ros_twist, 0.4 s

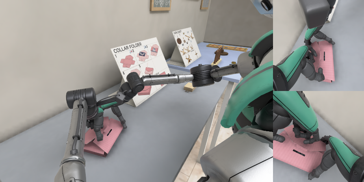R 554 61 841, -5 13 -99, 96 28 -2, 96, tips 15 -24 117, 21 117 118, 4 117 119, -13 117 115, -28 114 95. L 512 143 868, -14 0 -99, -70 70 10, 29, tips 16 -16 107, 16 -78 108, 6 -44 74, -10 -40 66, -21 -39 60. Base. Camera 134 456 1289, 51 -73 -46, -81 -58 1

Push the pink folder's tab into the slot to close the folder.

right_twist: {linear: {x: 0.001, y: 0.001, z: 0.000}, angular: {x: 0.00, y: 0.00, z: 0.00}}
right_gripper: {position: 0.096}
right_thumb: {thumb_x: -0.001, thumb_y: 0.010, thumb_z: 0.002}
right_index: {index_x: 0.000, index_y: -0.005, index_z: 0.000}
right_middle: {middle_x: 0.000, middle_y: 0.000, middle_z: 0.000}
right_ring: {ring_x: 0.000, ring_y: -0.003, ring_z: 0.002}
right_little: {little_x: 0.000, little_y: -0.004, little_z: 0.004}
left_twist: {linear: {x: 0.000, y: 0.000, z: 0.000}, angular: {x: 0.00, y: 0.00, z: 0.00}}
left_gripper: {position: 0.030}
left_thumb: {thumb_x: 0.000, thumb_y: 0.000, thumb_z: 0.000}
left_index: {index_x: 0.000, index_y: 0.000, index_z: 0.000}
left_middle: {middle_x: 0.000, middle_y: 0.000, middle_z: 0.000}
left_ring: {ring_x: 0.000, ring_y: 0.000, ring_z: 0.000}
left_little: {little_x: 0.000, little_y: 0.000, little_z: 0.000}
cmd_vel: {linear: {x: 0.000, y: 0.000}, angular: {z: 0.000}}
